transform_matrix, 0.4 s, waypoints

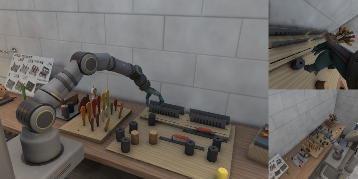R 609 -243 131, 0 1 -100, 40 -91 -1, 50, tips 12 8 104, 18 71 105, 3 70 105. Base. Camera -412 -592 657, 84 38 -38, 42 -91 1
matrix: 0.915 0.403 -0.004 0.609 0.403 -0.915 0.007 -0.243 -0.001 -0.008 -1.000 0.131; gripper: 0.050; thumb: 0.012 0.008 0.104; index: 0.018 0.071 0.105; middle: 0.003 0.070 0.105
base: 0.000 0.000 0.000

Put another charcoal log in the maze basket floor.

matrix: 0.915 0.404 -0.004 0.609 0.404 -0.915 0.003 -0.240 -0.002 -0.005 -1.000 0.126; thumb: 0.013 0.008 0.104; middle: 0.003 0.071 0.105
base: 0.000 0.001 0.000
